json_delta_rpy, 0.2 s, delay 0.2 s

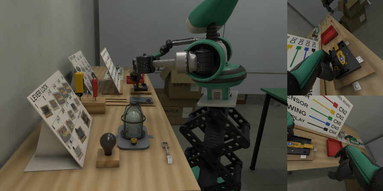R 537 -387 155, 1 0 -100, 100 -1 1, 34, tips 15 13 125, 15 80 126, 6 44 74, -10 40 66, -21 39 59. L 571 -148 54, 3 0 -100, -53 85 -2, 4, tips 15 -35 124, 15 -62 125, 6 -45 62, -10 -43 56, -22 -41 51. Base. Camera -126 1263 488, 39 -87 -31, -90 -42 4

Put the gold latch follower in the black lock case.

{"left": {"position": {"x": 0.2, "y": 1.4, "z": -0.2}, "rotation": {"roll": 0.0, "pitch": -1.1, "yaw": -0.8}, "grip": 0.00}}
